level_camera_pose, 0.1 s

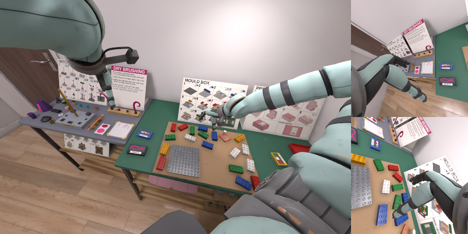R 184 418 412, 0 100 0, -52 0 86, 81, tips 13 -10 103, 18 89 104, 3 90 105. L -185 196 299, 0 100 0, 52 0 -86, 81, tips 13 10 103, 18 -89 104, 3 -90 105. Base. Camera 595, 4 67 74, 100 -6 0
R546604353500600500448500586081t500500500i500500500m500500500 L454549325500600500552500414081t500500500i500500500m500500500 B500500500

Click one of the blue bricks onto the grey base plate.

B501504531
